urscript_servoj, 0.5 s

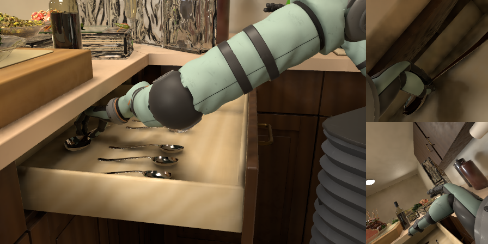R joints 20 12 -12 132 59 -40 63, 455 -28 305, 15 99 3, 92 -15 37, 81, tips 13 -10 103, 18 89 104, 3 90 105. L joints 36 57 -37 82 12 -67 109, 619 475 16, 37 28 -89, -70 -54 -46, 4, tips 13 -31 104, 18 -47 106, 3 -48 105. Torso joints 192. Camera -248 775 370, 77 -54 -34, -57 -82 0
servoj([0.3448, 0.2052, -0.2021, 2.2974, 1.0253, -0.6961, 1.0933]) # right
rq_move(0) # right
set_thumb([0.013, -0.010, 0.103]) # right
set_index([0.018, 0.089, 0.104]) # right
set_middle([0.003, 0.090, 0.105]) # right
servoj([0.6213, 0.9924, -0.6533, 1.4264, 0.2067, -1.1712, 1.8943]) # left
rq_move(243) # left
set_thumb([0.013, -0.031, 0.104]) # left
set_index([0.018, -0.047, 0.106]) # left
set_middle([0.003, -0.048, 0.105]) # left
set_torso([0.192])

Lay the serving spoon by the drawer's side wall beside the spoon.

servoj([0.3458, 0.2047, -0.2020, 2.2970, 1.0247, -0.6968, 1.0941]) # right
servoj([0.6223, 0.9909, -0.6545, 1.4227, 0.2038, -1.1686, 1.8946]) # left
rq_move(255) # left
set_thumb([0.014, -0.042, 0.100]) # left
set_index([0.017, -0.036, 0.102]) # left
set_middle([0.003, -0.042, 0.103]) # left
